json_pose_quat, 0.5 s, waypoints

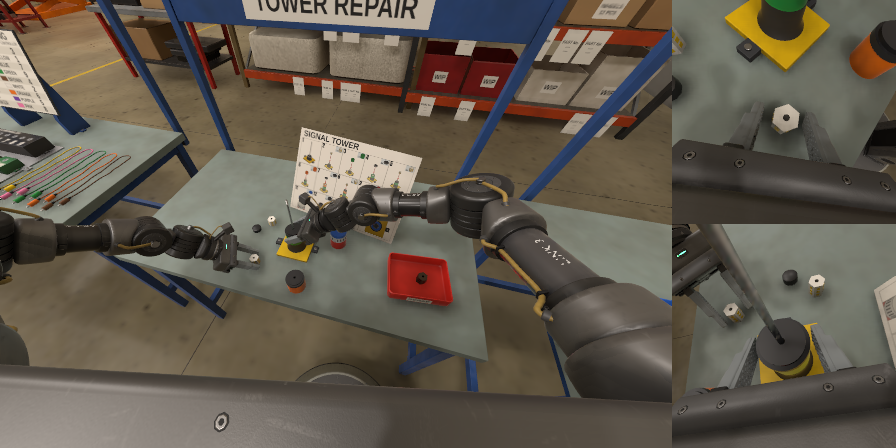R 554 162 82, 17 75 -64, 98 -22 0, 63. L 483 288 19, 20 -65 -73, -95 -30 0, 48. Base. Camera 126 4 666, 62 3 -78, 5 -100 0
{"right": {"position": [0.554, 0.162, 0.082], "rotation": [0.265, -0.707, -0.566, -0.332], "gripper": 0.063}, "left": {"position": [0.483, 0.288, 0.019], "rotation": [0.217, 0.751, -0.550, 0.294], "gripper": 0.048}, "base": [0.000, 0.000, 0.000]}

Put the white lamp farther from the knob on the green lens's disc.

{"right": {"position": [0.553, 0.161, 0.084], "rotation": [0.265, -0.707, -0.566, -0.330], "gripper": 0.080}, "left": {"position": [0.483, 0.288, 0.021], "gripper": 0.001}}
